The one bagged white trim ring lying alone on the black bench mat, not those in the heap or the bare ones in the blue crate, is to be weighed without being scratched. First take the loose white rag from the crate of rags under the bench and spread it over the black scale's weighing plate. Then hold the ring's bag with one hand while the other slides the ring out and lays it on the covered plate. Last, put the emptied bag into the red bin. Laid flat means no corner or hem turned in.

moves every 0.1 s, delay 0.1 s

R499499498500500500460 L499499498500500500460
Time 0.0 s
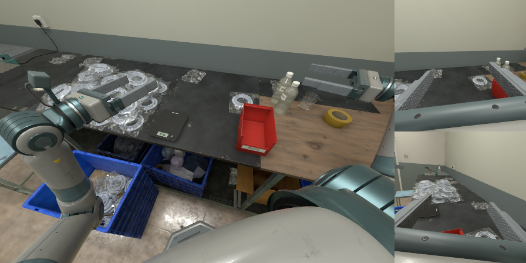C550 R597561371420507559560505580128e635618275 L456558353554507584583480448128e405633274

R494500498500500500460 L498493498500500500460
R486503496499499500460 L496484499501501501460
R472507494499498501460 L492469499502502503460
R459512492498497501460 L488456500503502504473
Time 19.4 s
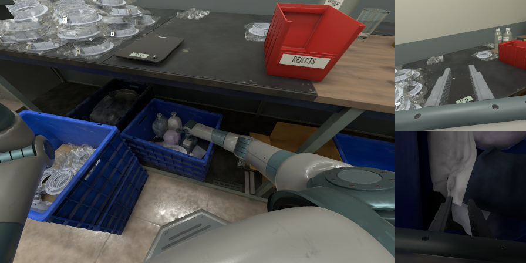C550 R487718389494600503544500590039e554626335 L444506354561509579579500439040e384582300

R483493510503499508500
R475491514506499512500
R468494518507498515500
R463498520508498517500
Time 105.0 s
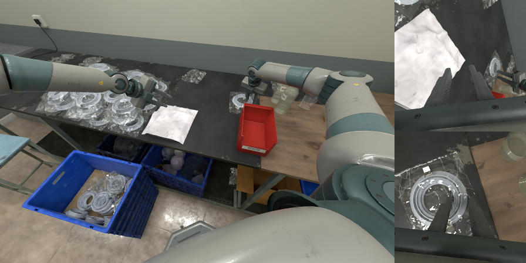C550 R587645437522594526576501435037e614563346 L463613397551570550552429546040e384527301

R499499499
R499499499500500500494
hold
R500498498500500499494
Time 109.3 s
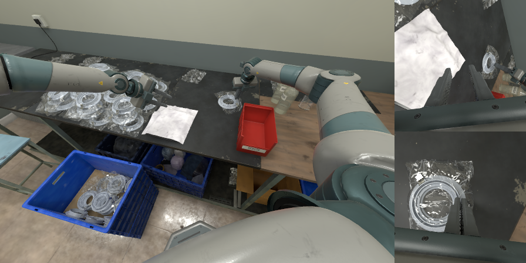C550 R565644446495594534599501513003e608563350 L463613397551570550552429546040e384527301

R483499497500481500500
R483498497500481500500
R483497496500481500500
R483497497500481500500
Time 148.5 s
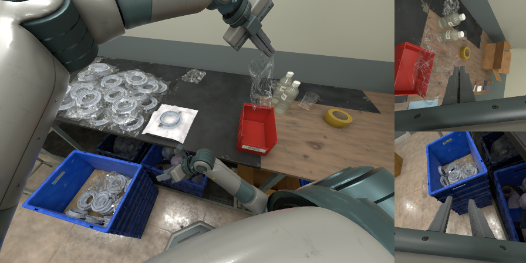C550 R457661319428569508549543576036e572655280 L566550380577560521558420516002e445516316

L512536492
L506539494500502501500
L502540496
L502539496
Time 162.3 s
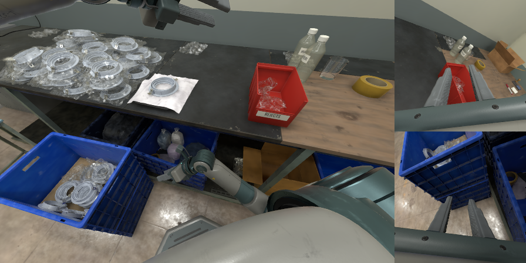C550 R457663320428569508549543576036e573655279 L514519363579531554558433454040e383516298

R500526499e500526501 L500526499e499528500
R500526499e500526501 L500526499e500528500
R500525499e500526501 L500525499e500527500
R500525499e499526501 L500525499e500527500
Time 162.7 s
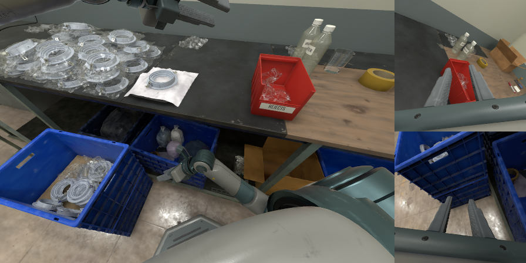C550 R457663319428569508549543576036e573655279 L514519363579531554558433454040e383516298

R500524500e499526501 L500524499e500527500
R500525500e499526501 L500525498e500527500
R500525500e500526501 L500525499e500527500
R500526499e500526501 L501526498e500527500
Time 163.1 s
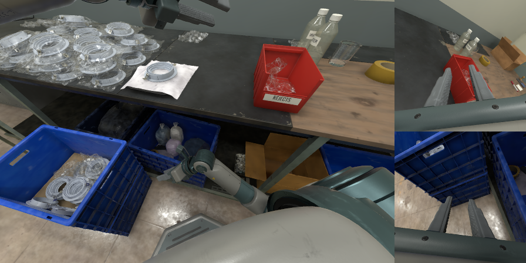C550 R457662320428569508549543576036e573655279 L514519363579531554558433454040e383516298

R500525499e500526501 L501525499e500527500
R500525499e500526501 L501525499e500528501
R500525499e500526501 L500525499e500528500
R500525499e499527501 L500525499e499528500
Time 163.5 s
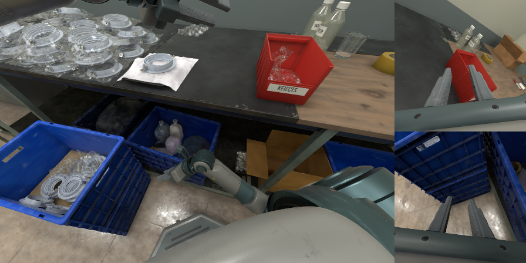C550 R457662319428569508549543576036e573655279 L514519363579531554558433454040e384516298

R500526500e499527500 L500526498e499528500
R500525500e499527501 L500525499e499527500
R500526500e500526501 L500525499e499528500
R500524499e499526501 L500524499e500527500
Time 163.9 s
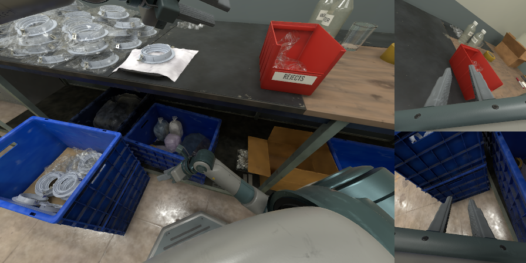C550 R457662320428569508549543576036e573655279 L514519363579531554558433454040e384516298

R500521499e499526502 L500521499e500525499
R500517499e498524503 L500518498e500521499
R500513500e498519503 L500513498e500516499
R500509500e499512502 L500509499
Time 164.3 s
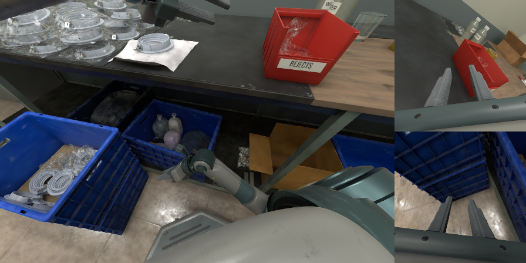C550 R457661320428569508549543576036e572655280 L514518363579531554558433454040e384515298

R500505500e500506501 L500504499
hold
R501501499
hold
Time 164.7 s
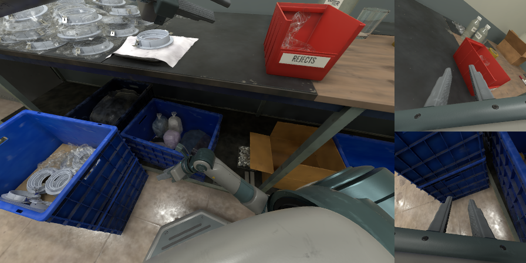C550 R457660320428569508549543576036e572654280 L514517363579531554558433454040e384515298

hold
hold
R501499507501500497500
R503499515501500493500
R506497529502500488500
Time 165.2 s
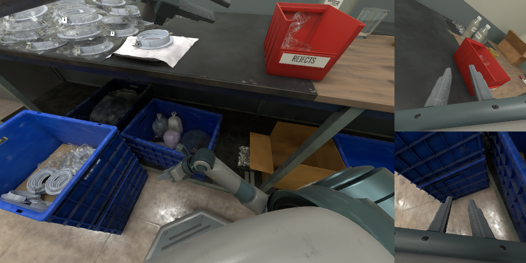C550 R458661321429570508549542576036e571654283 L514517363579531554558433454040e384515298

R509497539503499484500
R512495548504499480500
R513494553504498478500e476473573
R514493556504498477500e485459585
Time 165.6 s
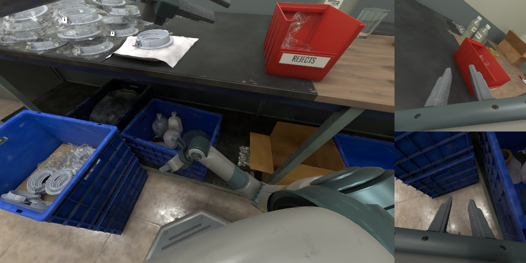C550 R461660334443581510555529578036e564649302 L514517363579531554558433454040e384515298

R516494558505498476500e495446592
R521496560505496477500e505436590
R526499562504494479500e508437576
R531502562502491483500e511448555
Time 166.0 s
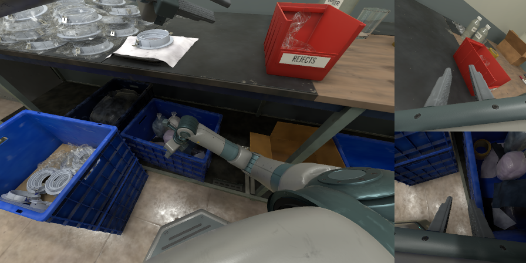C550 R466658353466593513558509581036e564630331 L514517363579531554558433454040e384515297

R533505561501489486500
R536509558500487488500
R537513556500487489500
R537520550500488489500
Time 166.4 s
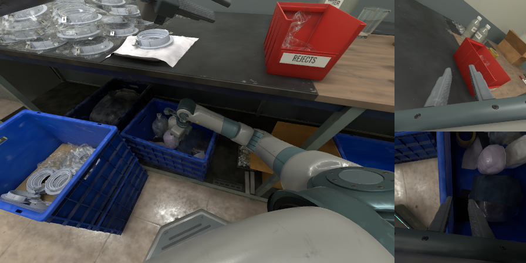C550 R477661374481598511547500588036e568617342 L514517363579531554558433454040e384514297

R534527542501490489500
R531535531501493488500
R527540522502496487500
R523544514502498487500
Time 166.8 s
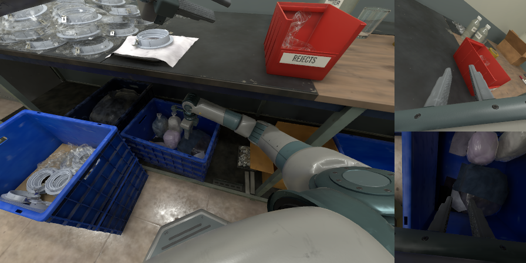C550 R489670387493599509537494593036e569614344 L514517363579531554558433454040e384514297

R521546508503500487500
R520547505503501487500
R518545503503501488500
R515538503502501489500
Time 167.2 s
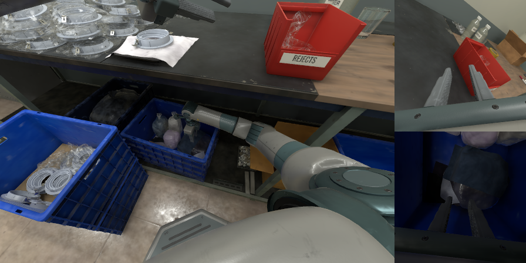C550 R496686391509599511535486593036e565616343 L514517363579531554558433454040e384514297

R512529502502501492500
R507516502501501495500
hold
hold
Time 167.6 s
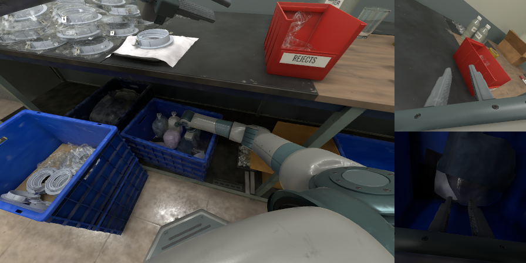C550 R500696392518598512535482592036e561618342 L514517363579531554558433454040e384514297

hold
R500499499
hold
R502503496499500499494e496504496
R504511492497500497500
R507521485493501495494
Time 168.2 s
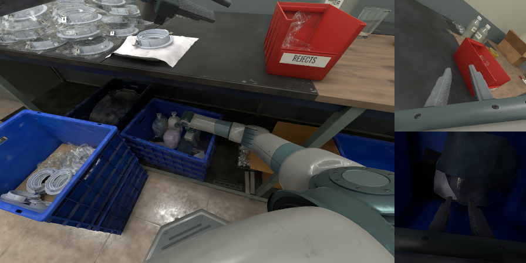C550 R500697391518598512534482592030e561619341 L514517363579531554558433454040e384514297

R510531479490501493500
R512535476489501492494
R512534477490501492500
R510530481493501494494
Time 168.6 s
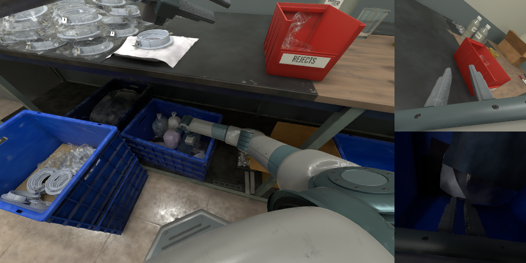C550 R504707385526597501534490593018e555622339 L514517363579531554558433454040e384515297

R508526485494501496500
R507524488496501497496
R506523490497500498500
R506523490498500498497
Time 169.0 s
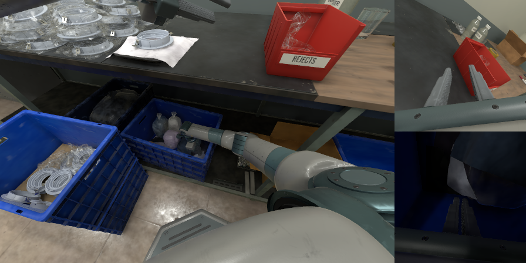C550 R506717380531595494535495593007e550624337 L514517363579531554558433454040e384515297

R505521491498500498500
R504516493
R502509496
hold
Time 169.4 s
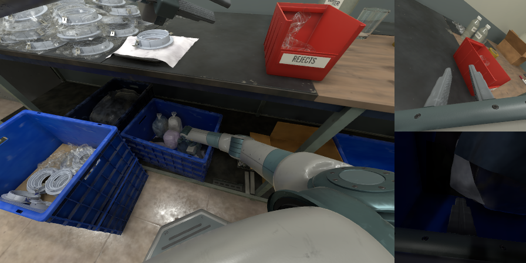C550 R508724377533594491535496594000e547626335 L514517363579531554558433454040e384515297

hold
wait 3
R501498500
R501498501
hold
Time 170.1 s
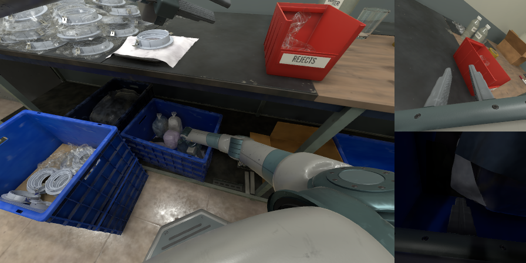C550 R508724377533594492535496594000e548626335 L514517363579531554558433454040e384515297

hold
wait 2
R500501500
R499503500499500500500
R499505501
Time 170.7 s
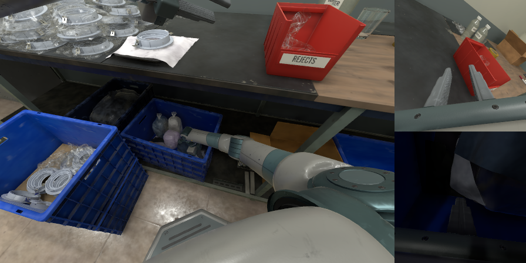C550 R508724377533594492535496594000e547626335 L514517363579531554558433454040e384515297

R499505501
R500505501
R499505501
R499505502501499500500
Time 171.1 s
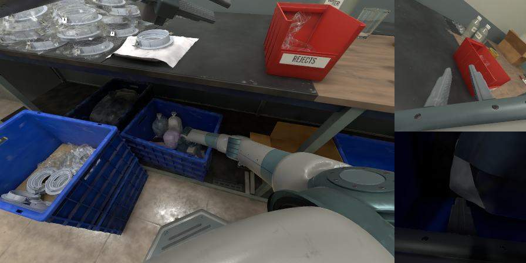C550 R508726378533594491535497594000e544626335 L514517363579531554558433454040e384515297

R499504503
R499503503502500500500
R499502503503500500500
R499501503503500500500
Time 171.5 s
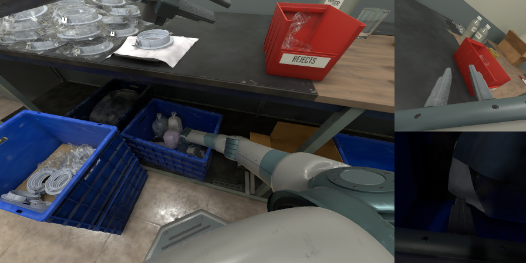C550 R508728379533594492535496594000e543626335 L514517363579531554558433454040e384515297

R499501503503500500500
R500501503
R499501503502500500500
R500500503503500500500
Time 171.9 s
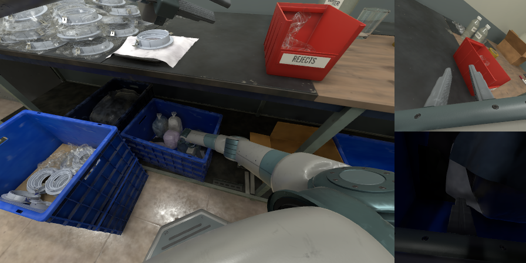C550 R507729380533594495535493594000e542626335 L514517363579531554558433454040e384515297

R499500504
R500500503503500500500
R499500503503500500500
R499500503
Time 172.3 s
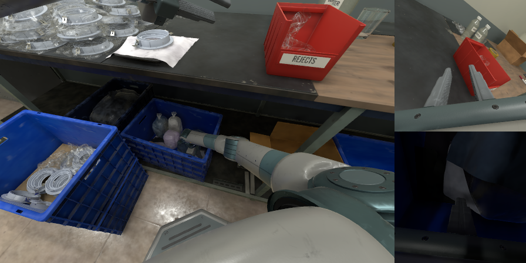C550 R507729381533594497535490593000e542626334 L514517363579531554558433454040e384515297

R499501503502500499500
R499501504502500499500
R499500504503500500500
R500500505503500500500
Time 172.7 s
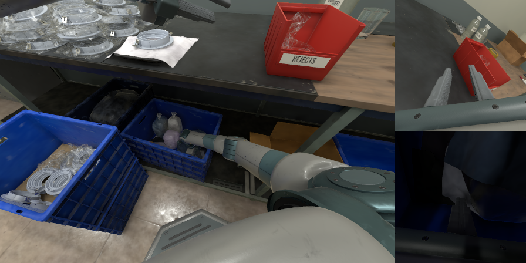C550 R507730382534594500535488593000e541626334 L514517363579531554558433454040e384515297

R500500505
R500499500500500500500
R500499500501500500500
hold
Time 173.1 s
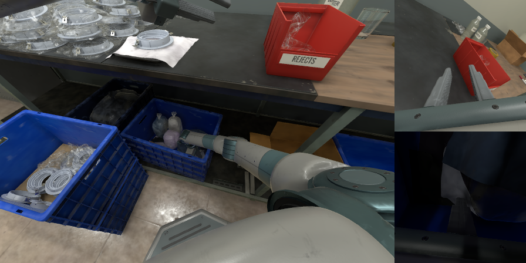C550 R507730383534594501535487593000e541626334 L514517363579531554558433454040e384515298

hold
R501499499
hold
hold
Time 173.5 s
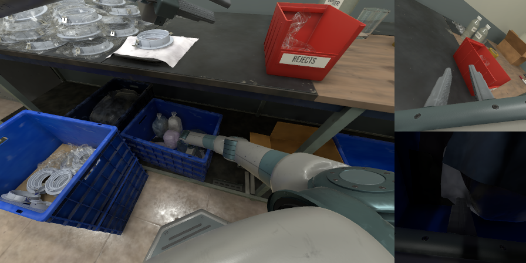C550 R507730383534594502535486593000e542626334 L514517363579531554558433454040e384515297

R500500500
R500500501
R500500502
hold
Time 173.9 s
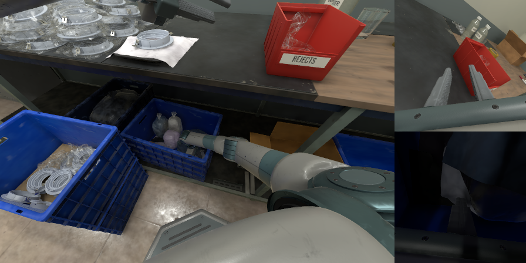C550 R507731383534594501535486593000e541626334 L514517363579531554558433454040e384515297

R500498503501500500500
R500495502
R500493503
R501492503502500500500
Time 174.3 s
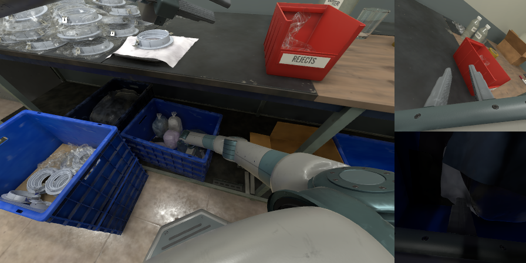C550 R507730383534594501535486593000e542626334 L514517363579531554558433454040e384515297

R501492504
R501492504
R501492504
R501492504
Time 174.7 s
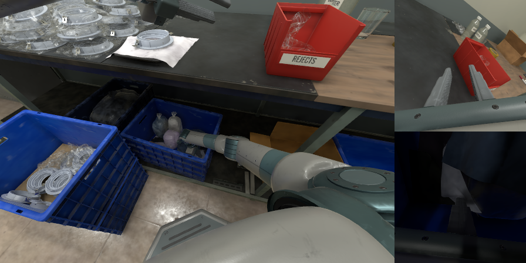C550 R506728384534594502535485593000e543626335 L514517363579531554558433454040e384515297

R500493505
R500493505
R500493506502500500500
R501492507
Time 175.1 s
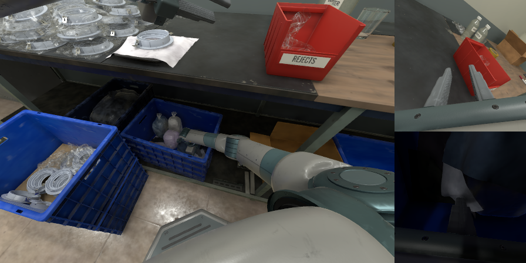C550 R506726385534594502535485593000e543625336 L514517363579531554558433454040e384515297

R501493507503499501500
R501493507
R500494506503499501500
R500494507503500501500
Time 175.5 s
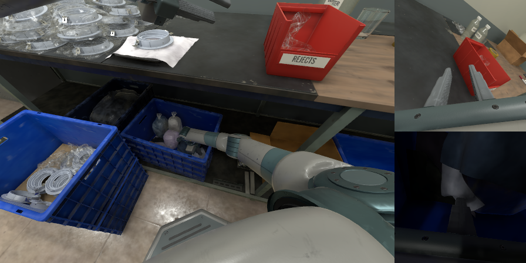C550 R506724386533594504534484593000e545624337 L514517363579531554558433454040e384515298

R500495507
R501495507502500502500
R501496506502499502500
R501496505503499502500
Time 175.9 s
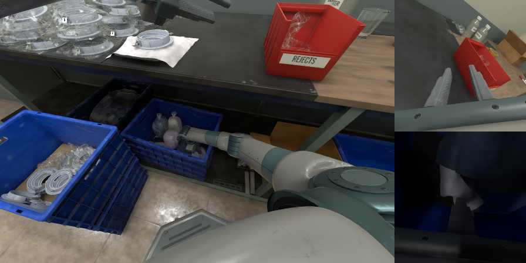C550 R506722388532595507534482592000e547624337 L514517363579531554558433454040e384515298

R500497505
R500497505503500501500
R501497505503500501500
R501497506
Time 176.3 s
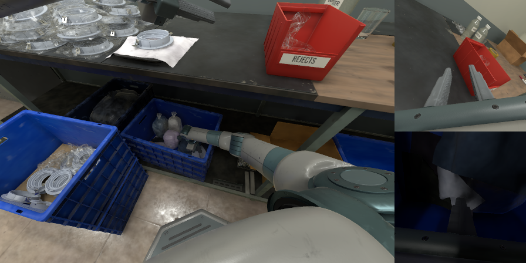C550 R506722390530595509534480592000e549624338 L514517363579531554558433454040e384515297

R500498506502500501500
R499498507502500501500
R499499507502499502500
R500499508503499502500
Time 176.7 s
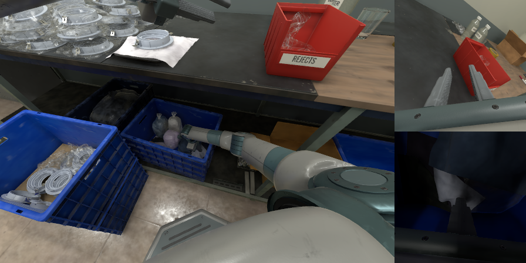C550 R506721392529595512534478591000e549623338 L514517363579531554558433454040e384515297

hold
hold
hold
hold
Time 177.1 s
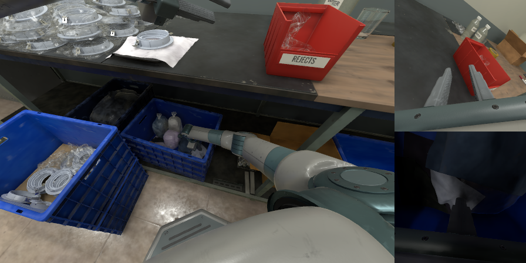C550 R506721394528595514534477591000e551623338 L514517363579531554558433454040e384515298

hold
R500500502
R499500504
R498499507
R497500508
R497500508
